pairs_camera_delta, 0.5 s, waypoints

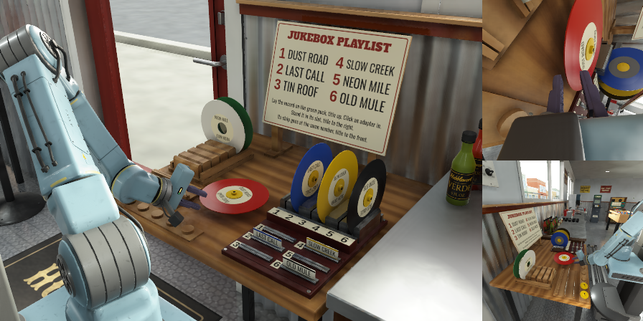R -110 106 1186, 76 32 57, 47 -87 -14, 24. Base. Camera 647, -3 -90 -44

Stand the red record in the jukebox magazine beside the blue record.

position x=+18 y=+0 z=+10 rotation rx=+1.4 ry=+1.4 rz=-2.8 | base forward=+0 left=+0 turn_left=+0.0
